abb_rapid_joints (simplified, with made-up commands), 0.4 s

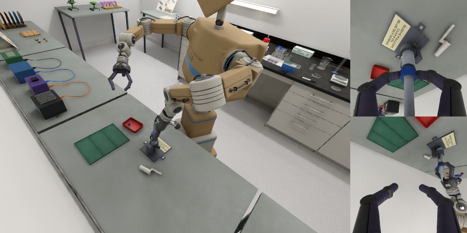R joints 83 37 -93 91 -25 12 -15, 503 -43 279, 26 83 -50, -95 30 0, 46, tips 0 -32 146, 0 31 146. L joints 101 31 -128 121 -45 -27 56, 384 196 131, 33 -15 -93, 42 91 0, 26, tips 0 21 129, 0 -21 130. Torso joints 584. Base. Camera 540 752 808, -31 -66 -68, -93 35 9
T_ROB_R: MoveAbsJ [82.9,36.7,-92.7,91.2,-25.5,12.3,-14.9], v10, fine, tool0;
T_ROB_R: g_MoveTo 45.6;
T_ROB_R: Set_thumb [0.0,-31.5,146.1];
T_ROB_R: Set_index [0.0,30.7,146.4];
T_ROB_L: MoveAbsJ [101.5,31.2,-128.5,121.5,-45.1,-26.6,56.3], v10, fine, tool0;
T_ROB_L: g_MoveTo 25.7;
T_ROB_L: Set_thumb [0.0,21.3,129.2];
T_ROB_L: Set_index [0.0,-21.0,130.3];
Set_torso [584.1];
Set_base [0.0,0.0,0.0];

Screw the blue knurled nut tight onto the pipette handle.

T_ROB_R: MoveAbsJ [83.0,36.6,-92.6,91.1,-25.6,12.4,-14.8], v10, fine, tool0;
T_ROB_R: g_MoveTo 45.8;
T_ROB_R: Set_thumb [0.0,-31.3,145.5];
T_ROB_R: Set_index [0.0,30.1,146.5];
T_ROB_L: MoveAbsJ [98.9,40.4,-125.2,107.4,-38.4,3.9,-16.5], v150, fine, tool0;
T_ROB_L: g_MoveTo 11.2;
T_ROB_L: Set_thumb [0.0,12.4,125.1];
T_ROB_L: Set_index [0.0,-5.0,122.3];
Set_base [0.0,-0.1,0.0];
